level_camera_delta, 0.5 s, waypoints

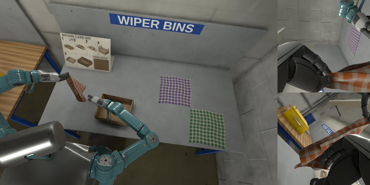R -270 965 407, -43 80 42, -79 -56 25, 37, tips 15 21 124, 21 73 125, 4 73 125. L -394 745 472, 33 68 65, -94 26 21, 0, tips 16 -42 123, 21 -56 125, 4 -51 123. Base. Camera 1978, 4 90 44, 100 -5 0

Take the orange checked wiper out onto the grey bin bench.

R441458488545496447499t500500500i500499500m500500500 L500500500t502484493i499514494m500503499 B500500500
